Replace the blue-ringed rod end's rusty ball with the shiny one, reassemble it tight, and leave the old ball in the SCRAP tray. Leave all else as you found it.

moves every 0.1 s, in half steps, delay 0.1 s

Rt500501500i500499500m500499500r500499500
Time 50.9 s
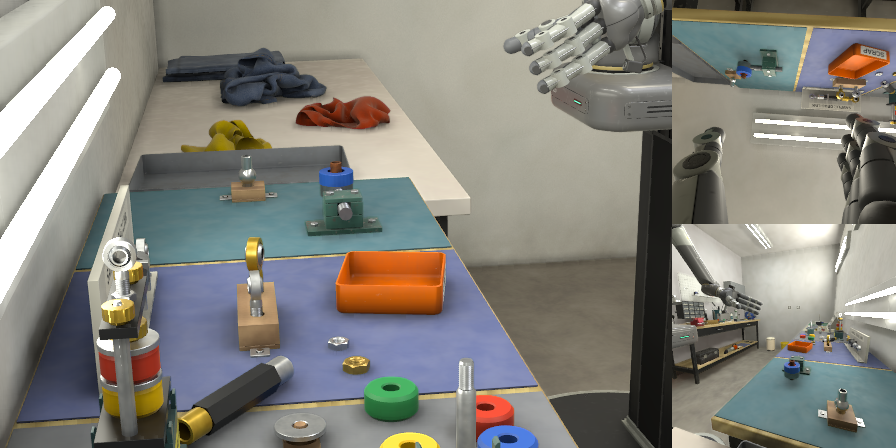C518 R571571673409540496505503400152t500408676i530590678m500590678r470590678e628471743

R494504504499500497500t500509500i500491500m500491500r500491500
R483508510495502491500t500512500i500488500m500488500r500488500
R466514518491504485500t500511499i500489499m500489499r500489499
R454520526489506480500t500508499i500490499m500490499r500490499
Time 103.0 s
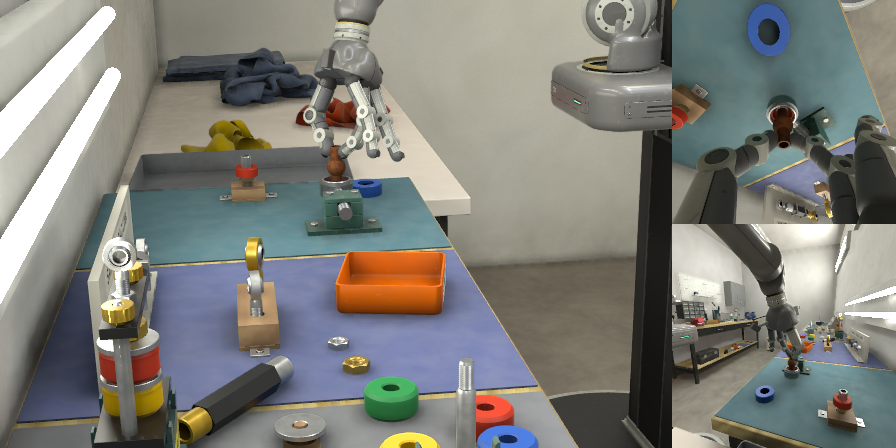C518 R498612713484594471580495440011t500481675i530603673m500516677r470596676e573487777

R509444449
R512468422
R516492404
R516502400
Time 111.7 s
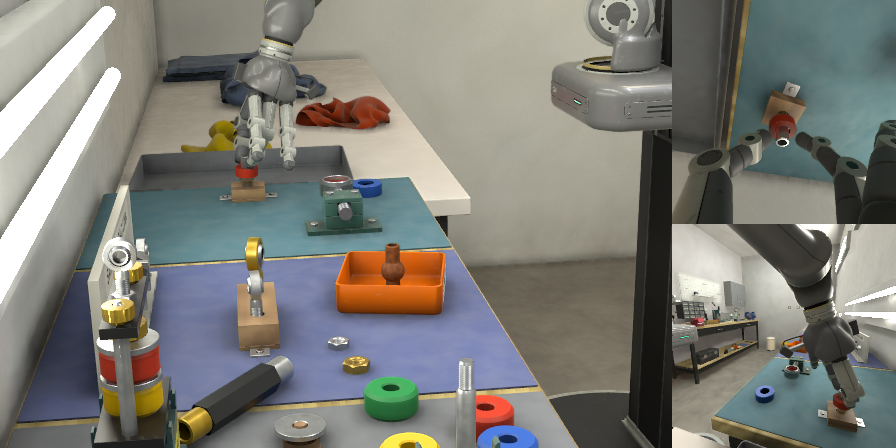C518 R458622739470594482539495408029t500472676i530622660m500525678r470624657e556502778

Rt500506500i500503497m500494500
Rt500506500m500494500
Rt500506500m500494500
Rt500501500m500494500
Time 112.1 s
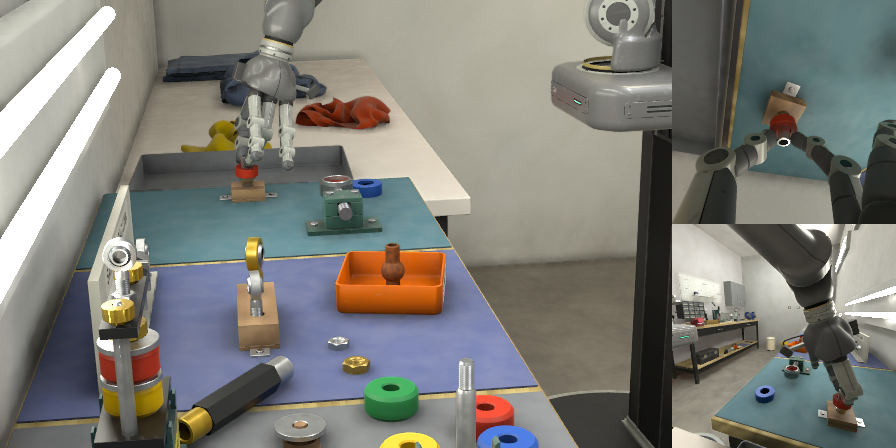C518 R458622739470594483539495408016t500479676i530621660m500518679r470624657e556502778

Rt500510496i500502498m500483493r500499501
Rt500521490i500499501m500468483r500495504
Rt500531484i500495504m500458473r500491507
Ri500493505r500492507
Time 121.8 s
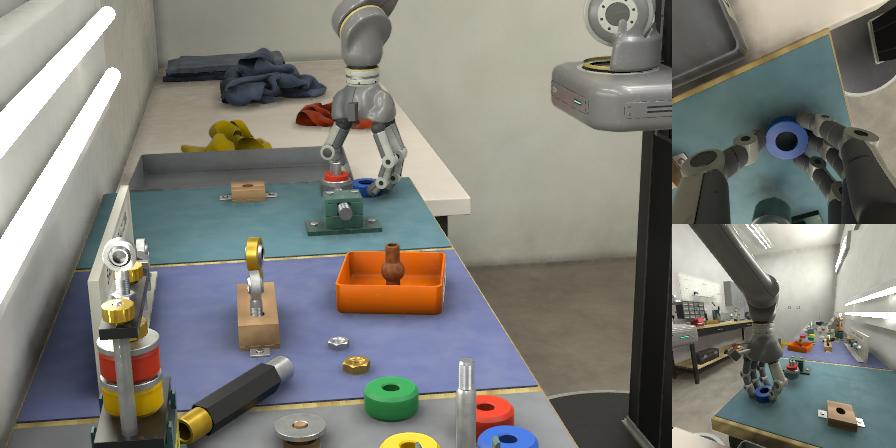C518 R510636739500600500594500466050t500466675i530524678m500539678r470524677e565494776

R500454500
R500436500
R498424499
R500420496501498498500
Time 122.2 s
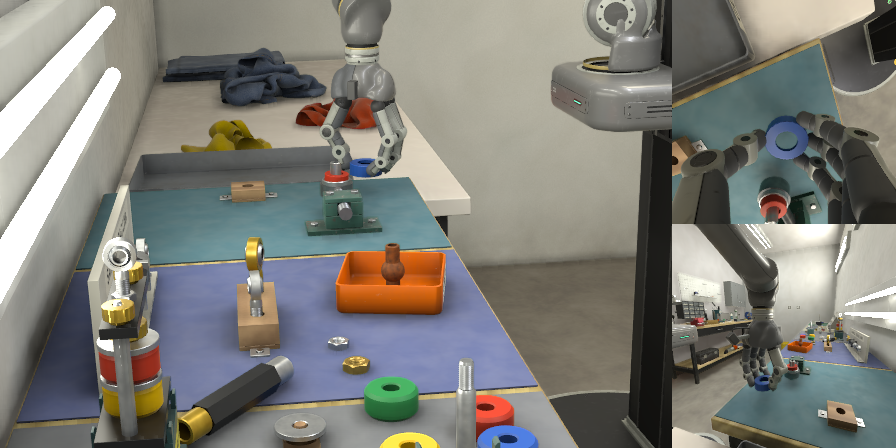C518 R510625739499600500594501466050t500466675i530524678m500540678r470524677e571489776

R495432487501492498500
R487458475500480500500
R482482466498474499500
R482496461499472497500
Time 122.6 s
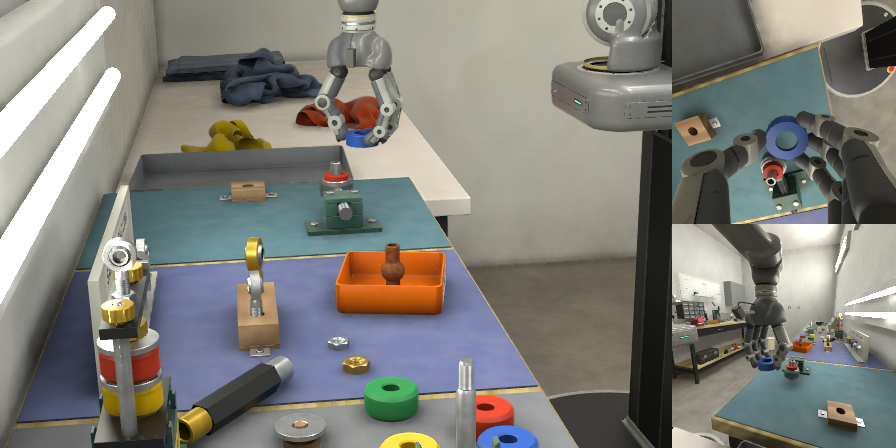C518 R508612735499600500597501476050t500466675i530524678m500539678r470524677e577484775

R479500463500472500500
R480502461500472500500
R484502462500472500500
R482502461500472500500
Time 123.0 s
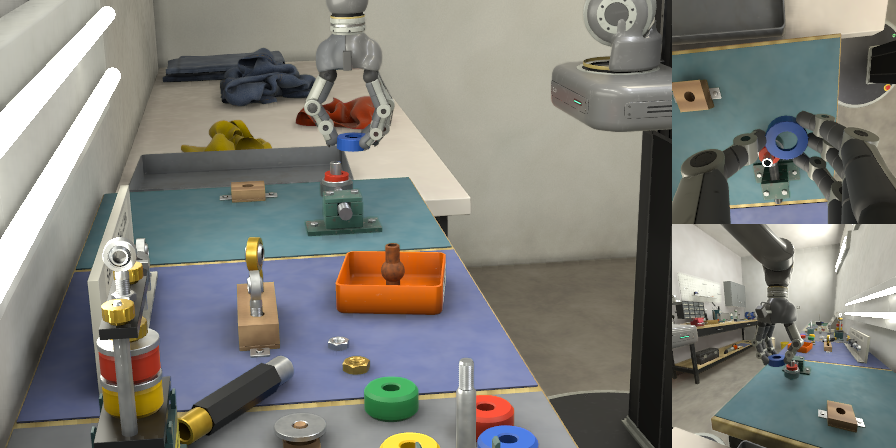C518 R504612726501600500600499497050t500466675i530524678m500539678r470524677e572488774

R481502463499472502500
R482502461499472502500
R483500464500474500500
R482502466500474500500
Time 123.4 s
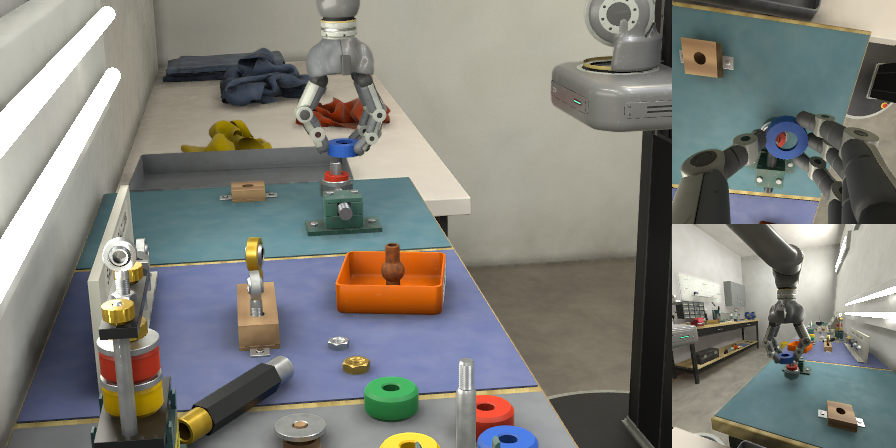C518 R500613718500600500598500519050t500466675i530524678m500539678r470524677e566492772

R484502471499478502500
R490500478499484502500
R493498486500490500500
R498500495500496500500
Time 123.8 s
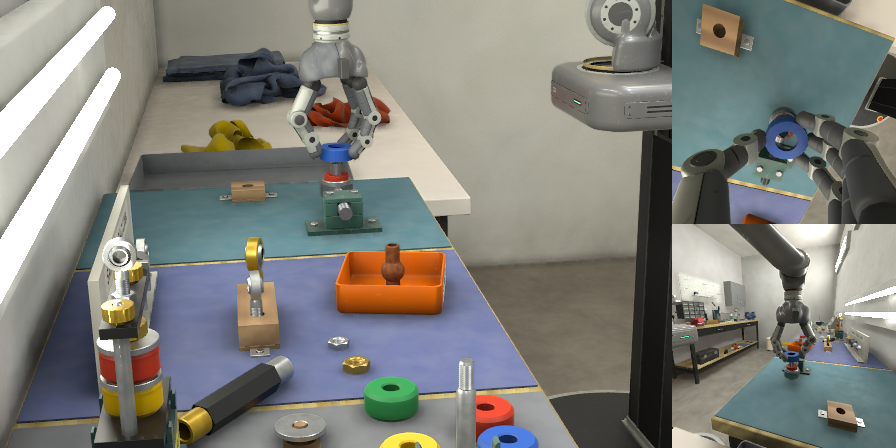C518 R497613712500600500594500533050t500466675i530524678m500539678r470524677e562496770

Rt500529490m500479495
hold
hold
R501516498
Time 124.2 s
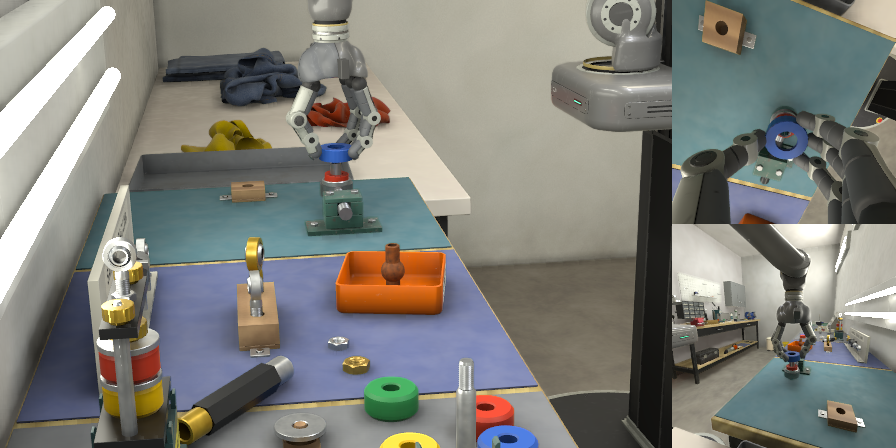C518 R497613712500600500594500534050t500466675i530524678m500539678r470524677e561496769

R501532498
R499536497
R498532499
R500526500
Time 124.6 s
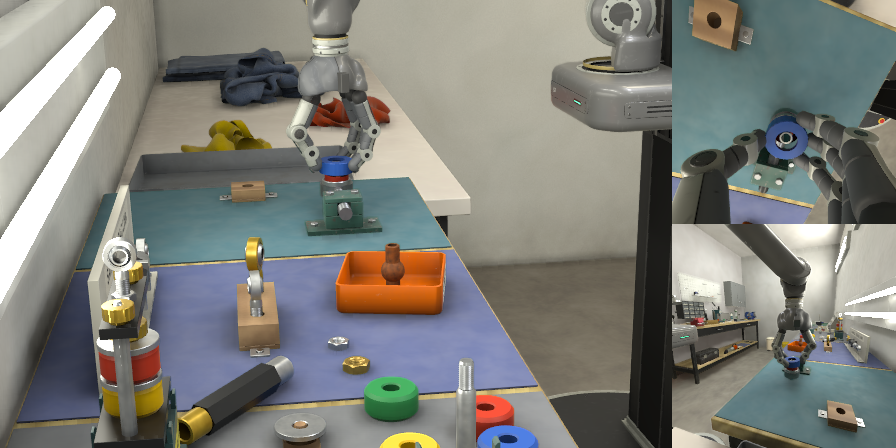C518 R496619711500600500594500534050t500466675i530524678m500539678r470524677e559498769

R502520501500502500500
R502510501500516500500
R502504501500534500500
R501506503500564500500
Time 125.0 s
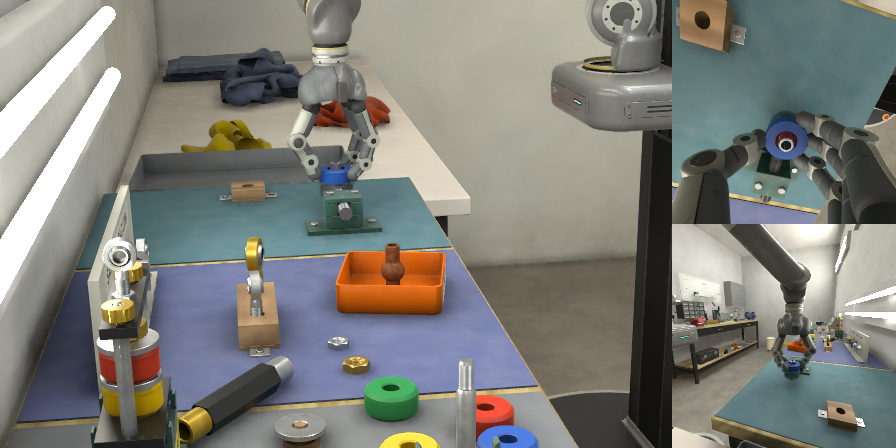C518 R496622712500600500597500526050t500465675i530524677m500539678r470524677e557500768

R501506503500590500500
R501504503500604500500
R503504503500608500500
R503504503500610500500
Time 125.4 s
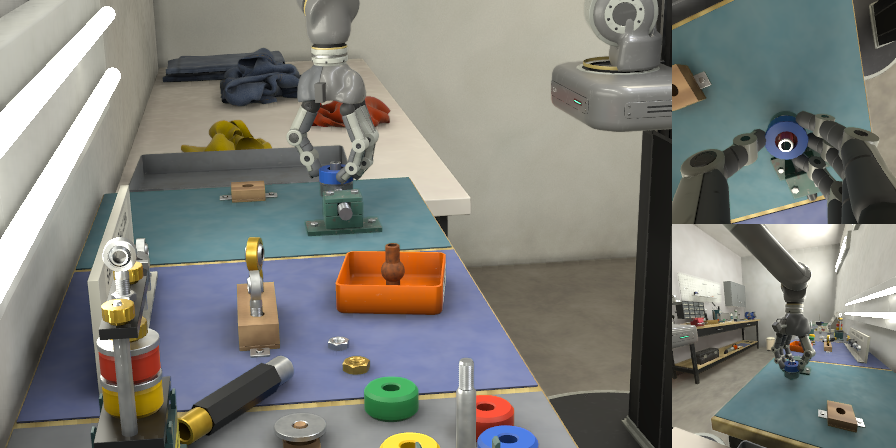C518 R496622712501600500591499460050t500465675i530524677m500539678r470524677e559498764

R503504503502610501500
R504504502502608501500
R505504502500608500500
R505504502500610500500
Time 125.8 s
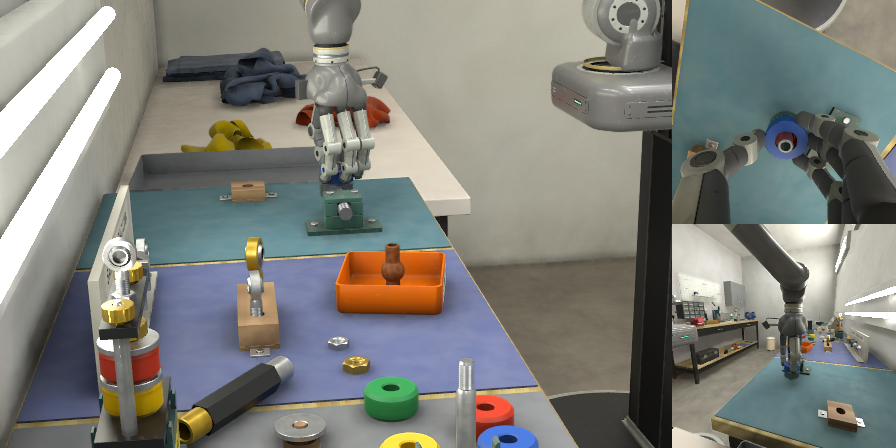C518 R497622713500600500533500405050t500465675i530524677m500539678r470524677e562495758

R506504501503610499500e509494474
R504504500503608499500
R504504500500608500500
R505504498500608500500
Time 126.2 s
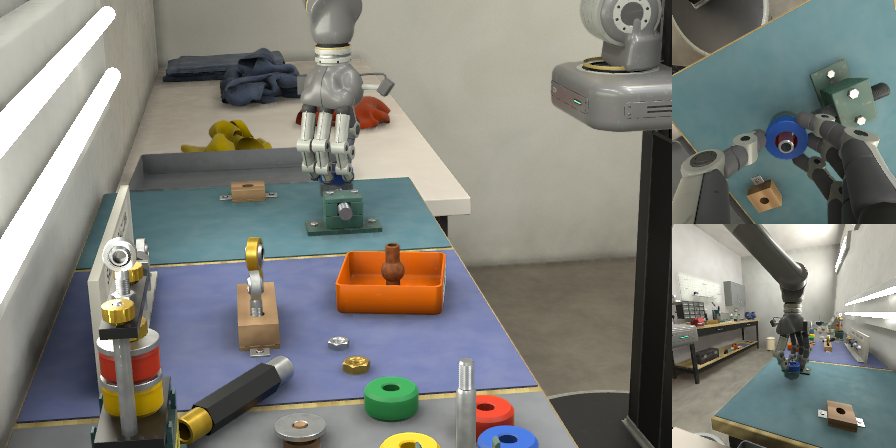C518 R497623713500600500453500412050t500466675i530524677m500539678r470524677e565493753

R505504498501608498500
R503504497501610498500
R503504497501610498500
R503504497501608498500
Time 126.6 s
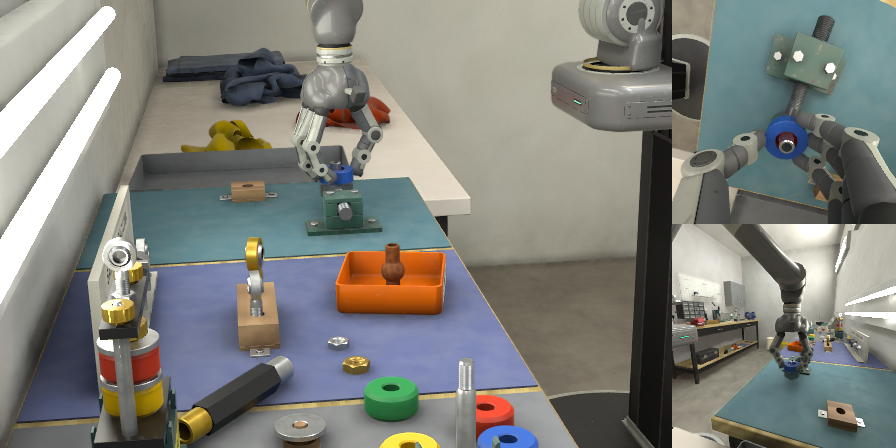C518 R498623712500600500403499475050t500466675i530524677m500539678r470524677e568492746

R502504496501608498500
R502504496500608500500
R502504496498610499500
R502504496499610497500
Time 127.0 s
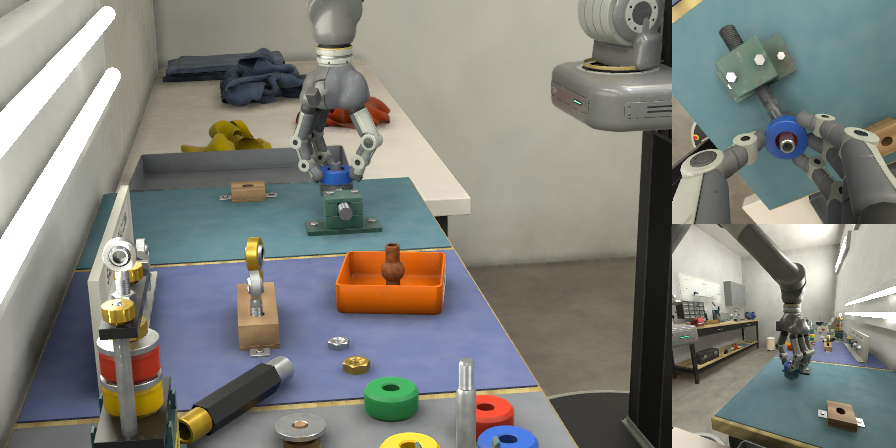C518 R498623712499600500415499553050t500466675i530524677m500539678r470524677e570492738

R499504497499610497500
R499504497500608500500
R499504497500608500500
R498504499498610499500
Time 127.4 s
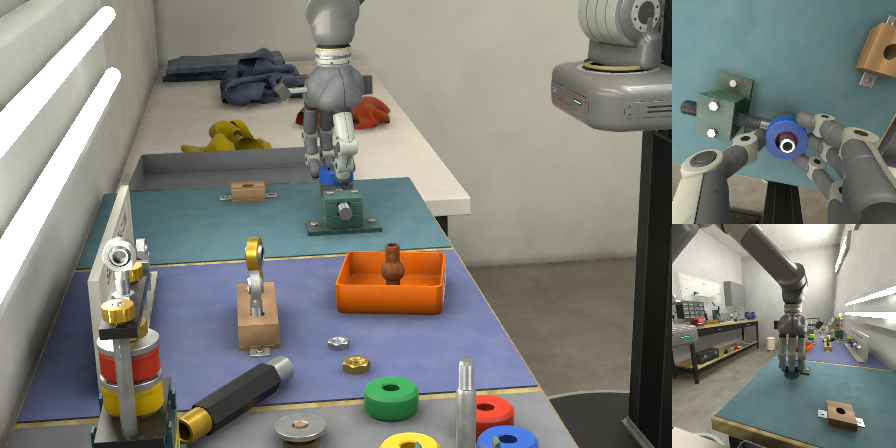C518 R497623711499600500482499598050t500466675i530524677m500539678r470524677e573493731

R498504499498610499500
R498504499498608499500
R499504502500608500500
R499504502500608500500
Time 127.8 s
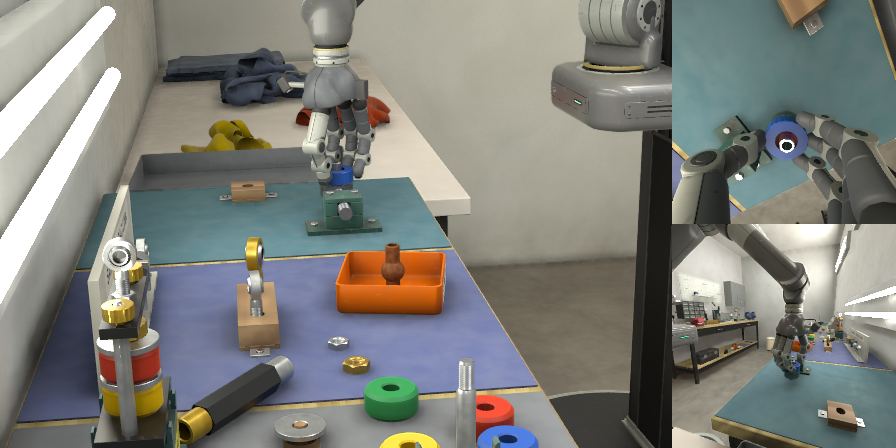C518 R497623711500600500560500580050t500465675i530524677m500539678r470524677e575495723

R499504502500610500500
R501504503500610500500
R501504503500606500500
R501504503500582500500e513520460
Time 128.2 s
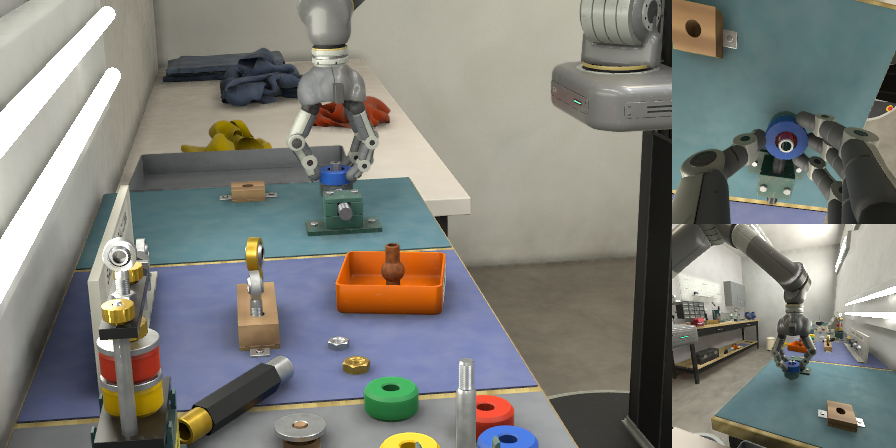C518 R496623712501600500599499511050t500465675i530524677m500539678r470524677e578498714

R502504501499552502500e514524458
R502504501499526502500
R502502501500510500500
hold
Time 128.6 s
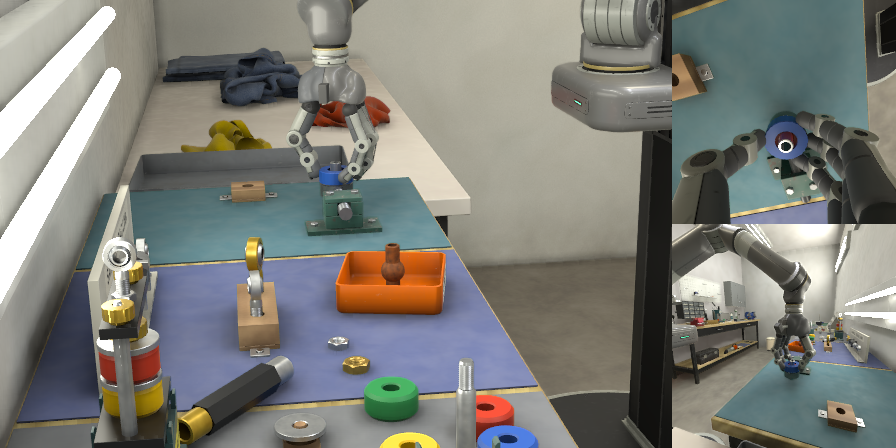C518 R496623712500600500597500477050t500465675i530524677m500539678r470524677e580502707

hold
R502504501502498501500t500517496i500492498m500488498r500493498e503506488
R502504501500496500500t500502500i500499500m500499500r500499500e505508485
R502504501500496500500t500499500i500501500m500501500r500501500
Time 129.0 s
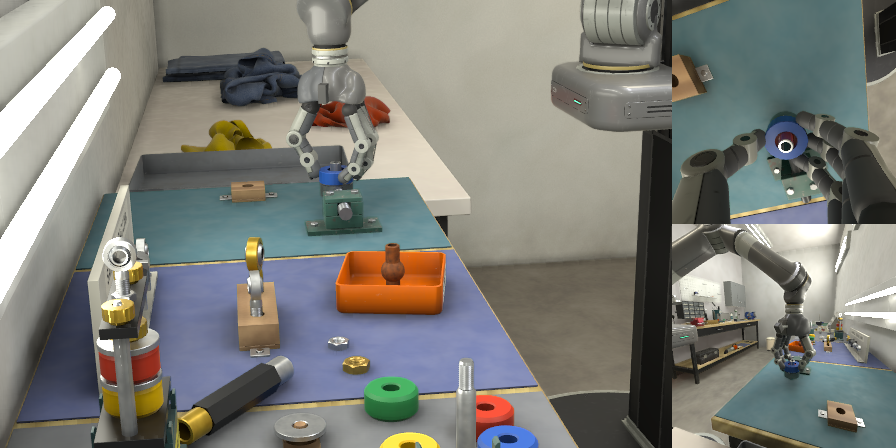C518 R496623712500600500597500477051t500465676i530524678m500539678r470524677e581503706

R500504500500496500500t500498500i500503500m500503500r500503500
R500504500500494500500t500497500i500504500m500504500r500504500
R500502500500492500500t500494500i500511500m500507500r500511500
R504498500500482500500t500489500i500518500m500508500r500519500
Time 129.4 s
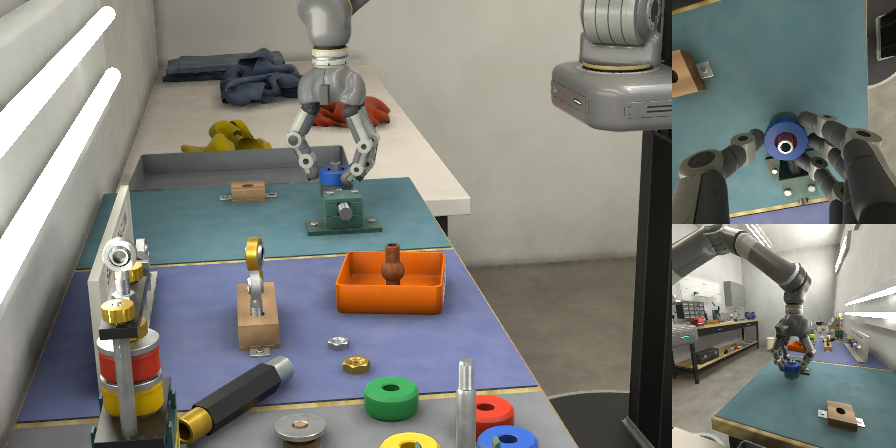C518 R496623712501600500598499481058t500462676i530528678m500543678r470527677e581503705

R505494498500464500500t500492500i500514500m500504500r500515500
R504496500499434502500t500496500m500499500
R500498500499406502500m500496500
R500498500500396500500m500496500r500501501
